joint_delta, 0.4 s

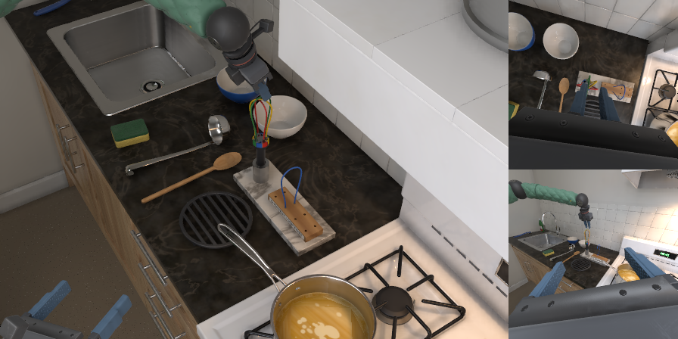R joints 26 46 11 126 -77 64 -34, 650 -322 401, 48 87 -10, 85 -44 28, 110. L joints 118 39 -116 89 -91 78 77, 931 276 302, 34 20 -92, 50 -87 0, 22. Torso joints 712. Camera 872 -853 1192, 3 70 -71, 100 -4 -1

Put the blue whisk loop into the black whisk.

R502500498500499500501500 L465429505452501484529500 T499
